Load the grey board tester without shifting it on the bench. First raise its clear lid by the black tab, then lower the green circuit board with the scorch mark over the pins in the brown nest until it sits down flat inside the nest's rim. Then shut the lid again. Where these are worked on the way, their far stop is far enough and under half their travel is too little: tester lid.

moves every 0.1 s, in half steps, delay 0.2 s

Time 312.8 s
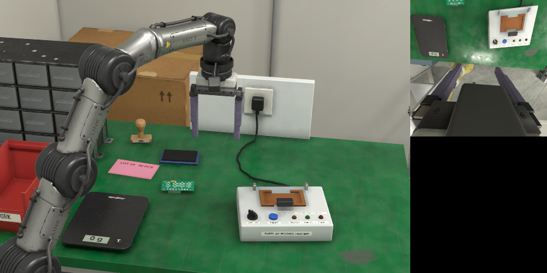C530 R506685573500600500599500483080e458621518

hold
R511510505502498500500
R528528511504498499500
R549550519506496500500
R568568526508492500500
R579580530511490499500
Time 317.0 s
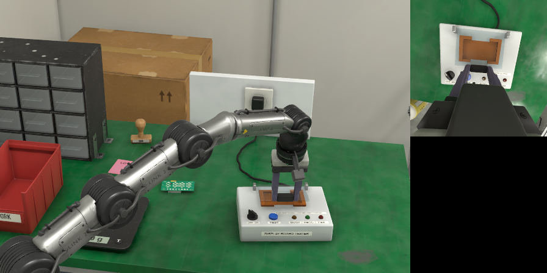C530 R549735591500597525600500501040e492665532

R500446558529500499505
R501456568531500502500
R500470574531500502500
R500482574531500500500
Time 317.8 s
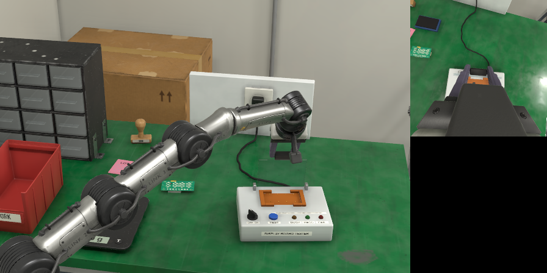C530 R549719615499580560600500501040e492666532

R502512517506500500500
R501512511504500501520
R501510504502500500500
hold
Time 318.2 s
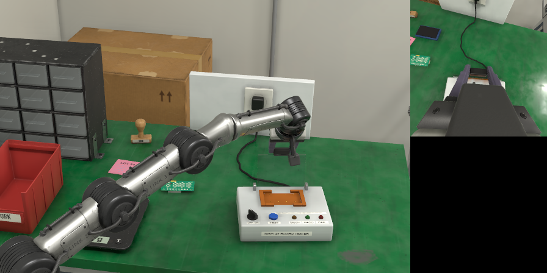C530 R549720621499576565600500501040e492670534

hold
hold
hold
R498480493
R490458489
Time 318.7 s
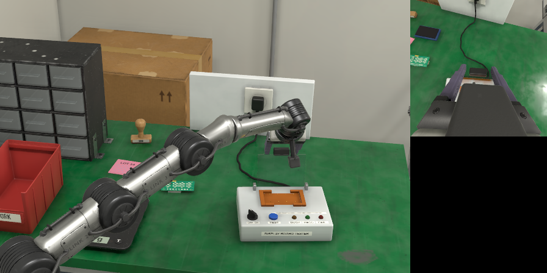C530 R549721621499575566600500501060e493671534

R466446489497494497503
R438454492492486492500
R417480502484474483500
R404514511475460477500
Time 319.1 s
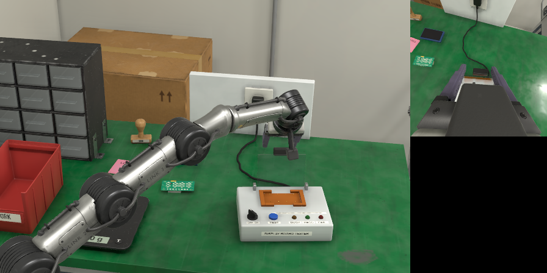C530 R545714619499576565600499503063e490662532

R403538517470450472500
R409546518467444469503
R413552519465442468500
R417556518465440468500
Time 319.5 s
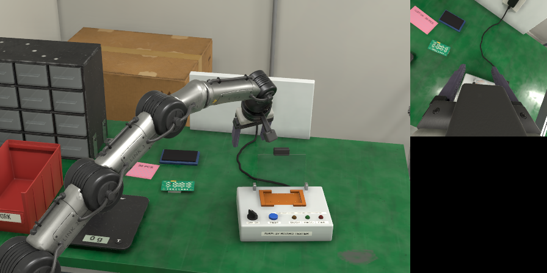C530 R526715621496586551594485532063e479651537

R419556519467440467500
R423556520467442467500
R423556520465442466500
R425560520467444467503
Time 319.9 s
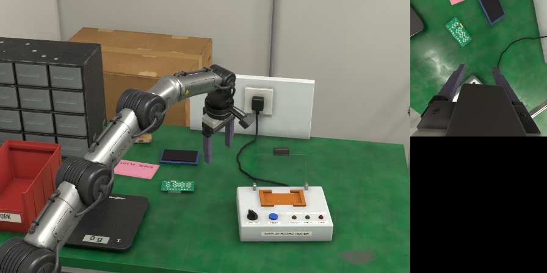C530 R507727625502597526564479574066e467655548

R431560522471448470500
R437560519472452474500
R451554514478464480500
R466546512489478487500
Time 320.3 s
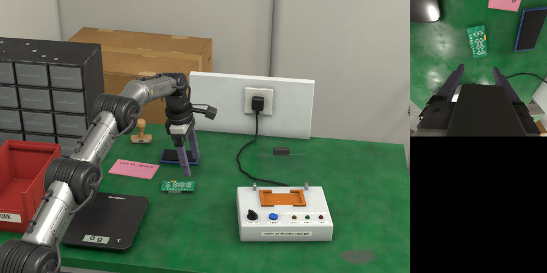C530 R492738629518598507527488595069e453664560

R482532508495490495500
R491520502
hold
hold
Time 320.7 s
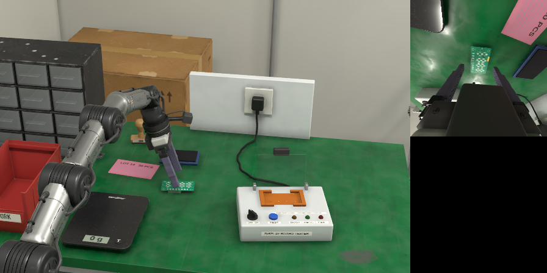C530 R482750633530595499503500600069e446672565

hold
hold
R500508500500500500494
R500516502500500500491
R500520502
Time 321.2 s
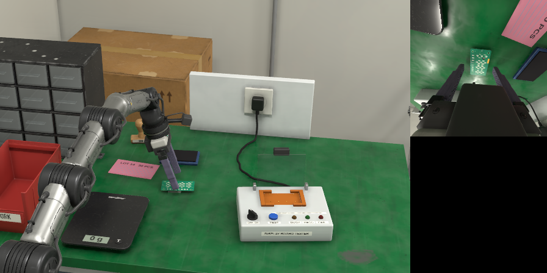C530 R482751633530595499503500600069e446672565

R502520500500502500495
R502516500
R500510500
R500506500
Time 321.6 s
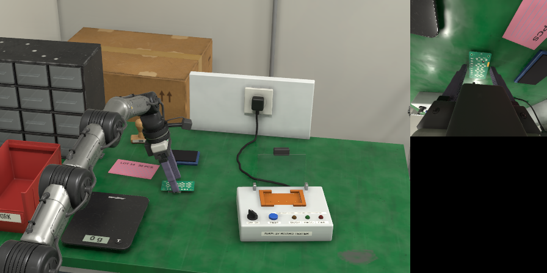C530 R482754633530595499503500600055e446675565

hold
hold
R500500500500500500488
hold
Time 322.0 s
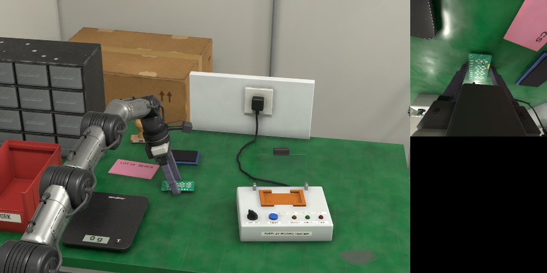C530 R482756633530595499504500600055e446676566

hold
hold
R500500500500500500495
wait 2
R503482497
R508462492
R525444473500498500500
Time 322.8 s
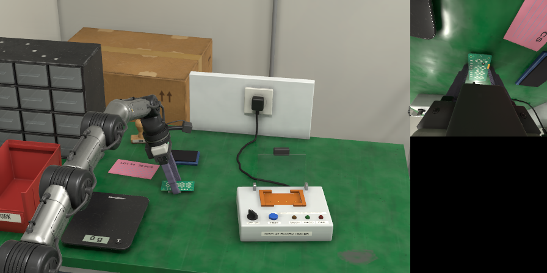C530 R482756633530595499504500600047e446676566

R543440451
R558444434
R569458425500498500500
R577468423
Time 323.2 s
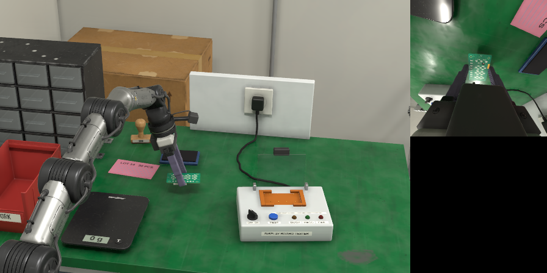C530 R486747629530595499503500600047e449664561

R581476426
R589480434498498500500
R598484447
R604490463500498500500
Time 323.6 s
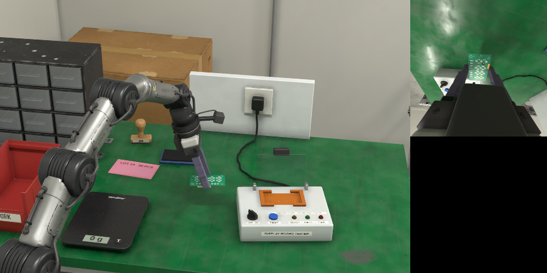C530 R504738610530595500502499600047e457649550

R609494478
R608500490
R604506498500498498500
R587512499
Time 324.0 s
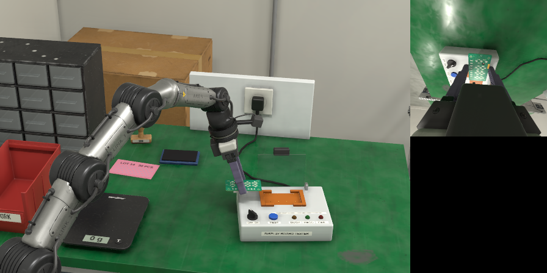C530 R527735601529596500500500600047e469652545

R567516503
R538516504
R516514500
R506508501
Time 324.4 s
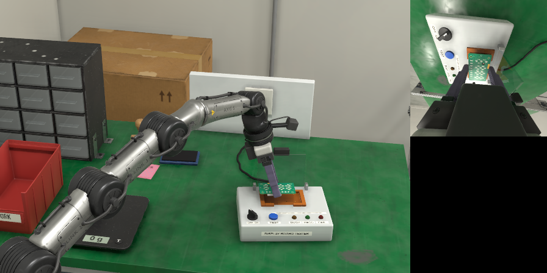C530 R546737601530595500499500600047e481669546

R502506500
R500504500
hold
hold
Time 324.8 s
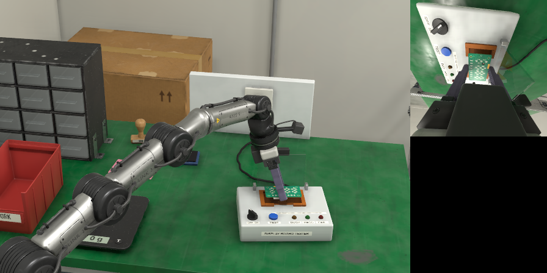C530 R549740601530595501499500600047e482673546

hold
R498506500
R498510501
R500510502
R500510502
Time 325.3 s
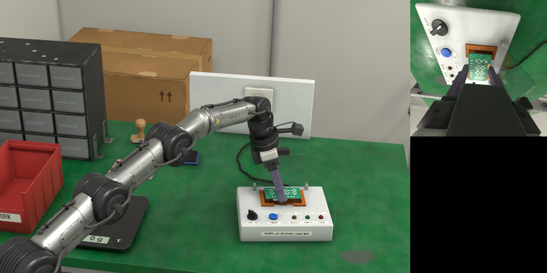C530 R548741601530595500499500600047e482673546

R500512500
R500510500
R500508500
hold
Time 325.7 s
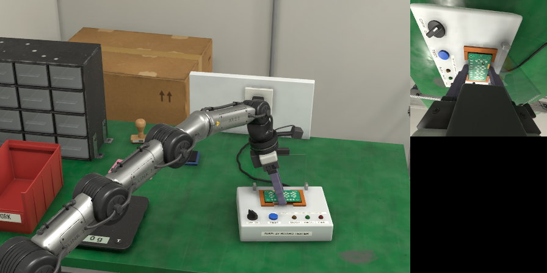C530 R548743601530595500499500600047e482674546

hold
R500504500500500500510
R500504500500500500507
hold
hold
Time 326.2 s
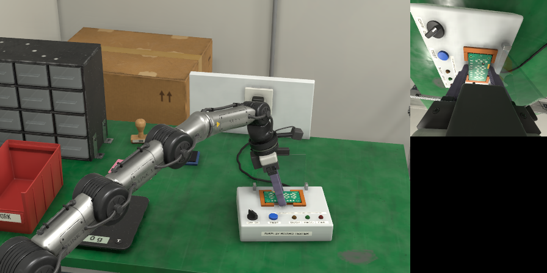C530 R548744602530595501499499600052e482675546

R500500498
R500492498
R499478498501506502500
R499464496508514508500
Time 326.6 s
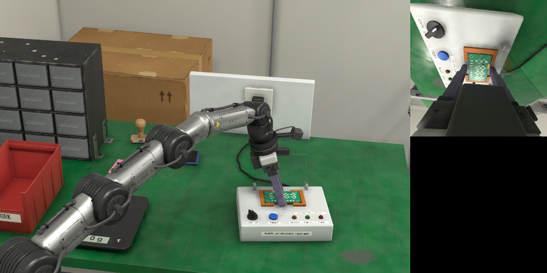C530 R548744601530595500499500600054e482675546

R498462493515526514500
R494460492521540522500
R490460491528550528500
R490460489531556531500
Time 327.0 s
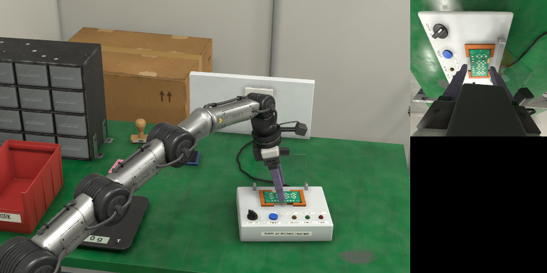C530 R548737600525597503510494599054e484673544

R494458492531558533500
R496458501532558535500
R497458512532558535500
R500462525533560533500
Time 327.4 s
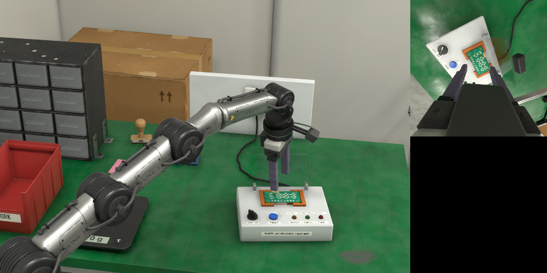C530 R546728599507598519552480583054e488667537

R503468538533560533500
R507474545533558533500
R509478548531554531500
R509484546528550528500
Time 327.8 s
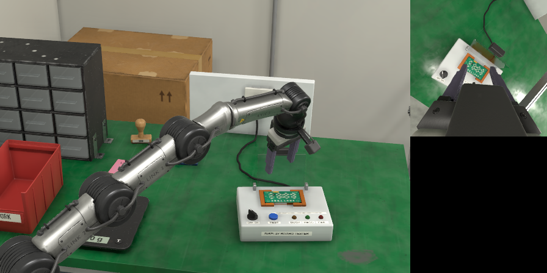C530 R546721603497592540584481550054e491663532

R509494546521540522500
R508504541513526514500
R506512534509512506500
R502520523503504503500
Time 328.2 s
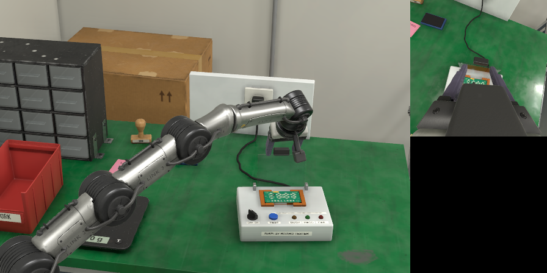C530 R548717613498580560599495510054e492663531

R500520515500502500493
R500512506500500500500
R500506502500500500483
hold
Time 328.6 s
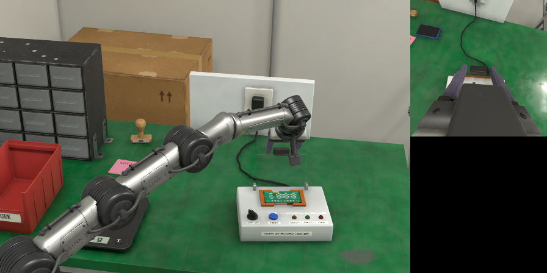C530 R549720620500577564600500501053e492669534

hold
hold
R502500500500500500496
hold
hold
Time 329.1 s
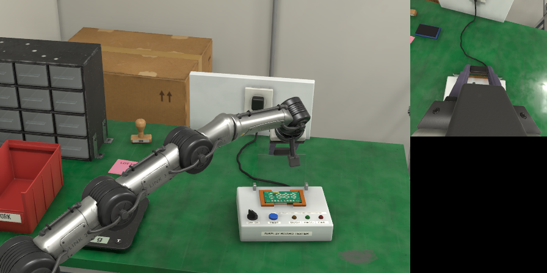C530 R549721620499577564600500501040e492669534

R501498490498500500500
R502496476492500500500
R502496461485500500500
R503498449482500499500
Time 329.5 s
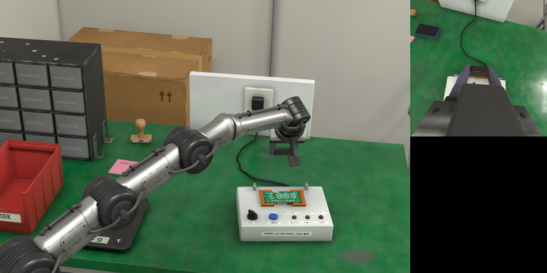C530 R549721619499577564600500501040e492669534

R502506435475500500500
R502516426471500499507
R503532424469500500506
R502542428469500500500
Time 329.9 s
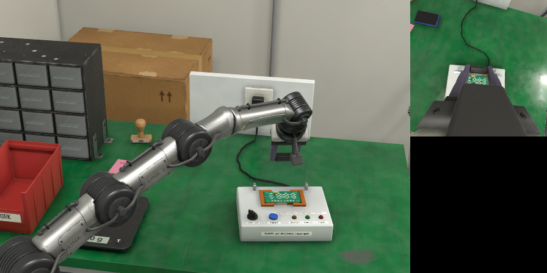C530 R549721609499584554600500501040e492663531

R501552440469500498500
R502554453471500501500
R502550468477500500500
R502544478482500499500
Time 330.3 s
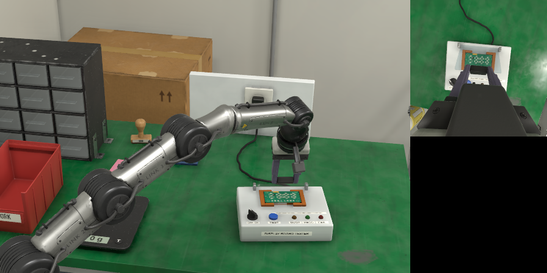C530 R549728596499593537600500501040e491661530

R502532486486502498500
R500524492490502499500
R501518494
R501514496
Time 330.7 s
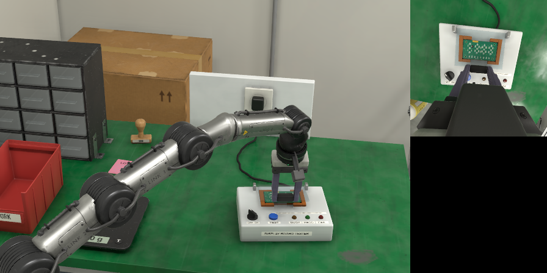C530 R549738590500598522600500501040e492667532

R500510498498500500500
R500506498
R500506498
R500506498498500500520
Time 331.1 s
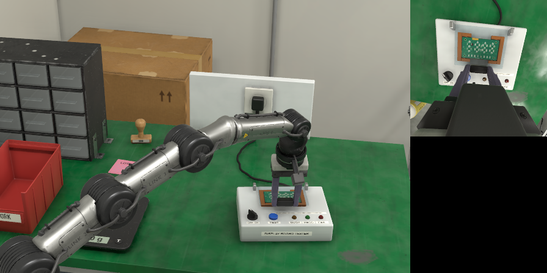C530 R549740590500598520600500501040e493668533

hold
hold
R500502502
hold
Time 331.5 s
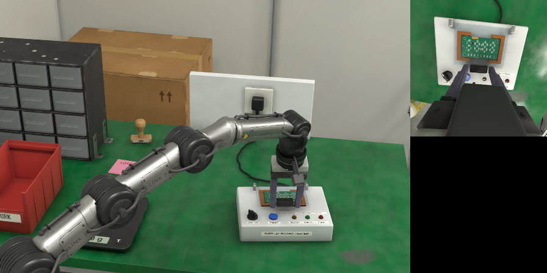C530 R549741589500598519600500501057e493669533

hold
R500484498500500500507
R500464494500500500516
R501438488
R500426485500500500504
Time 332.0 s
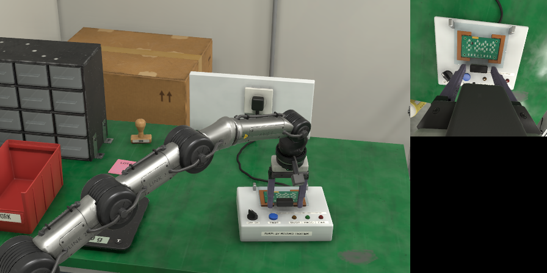C530 R549741589500598519600500501060e493668533

R502426486
R501438488
R500458492
R499478496
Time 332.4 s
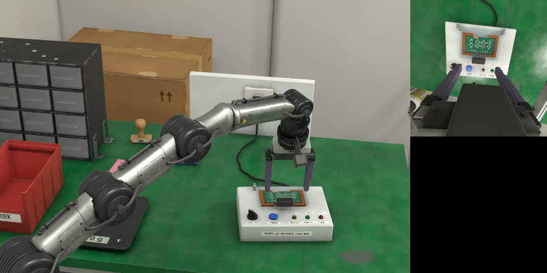C530 R549725587500598519600500501080e491661530

hold
R500498500
hold
hold
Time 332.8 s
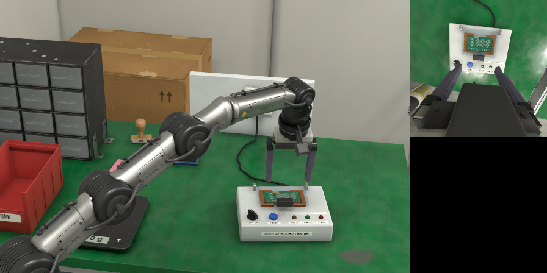C530 R549719585500598519600500501080e491659529

hold
hold
hold
hold
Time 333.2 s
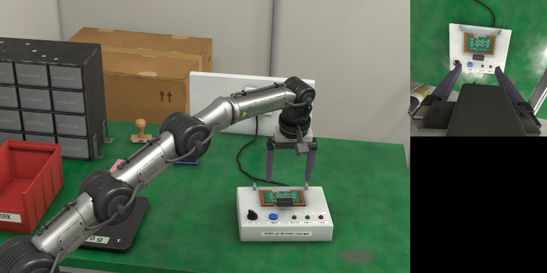C530 R549719585500598519600500501080e491659529

hold
hold
hold
hold
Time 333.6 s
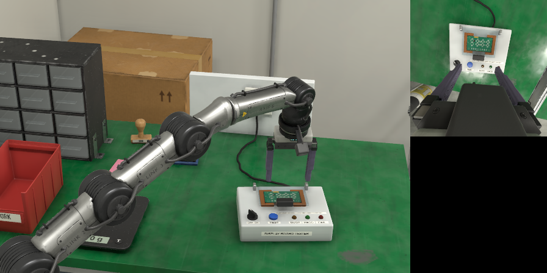C530 R549719585500598519600500501080e491659529

done
